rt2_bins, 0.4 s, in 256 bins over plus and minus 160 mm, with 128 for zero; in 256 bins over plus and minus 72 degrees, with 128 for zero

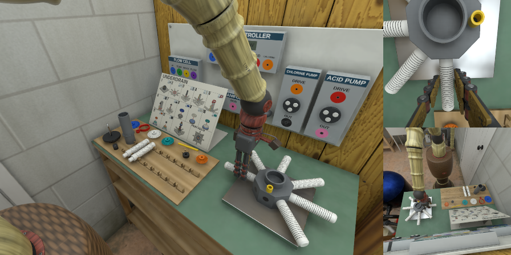R 598 -293 69, 1 0 -100, -98 21 -1, 31. Base. Camera 112 -348 571, 73 39 -56, 45 -89 -3

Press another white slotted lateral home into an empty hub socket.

0 123 167 159 128 128 109 195 128 128 128
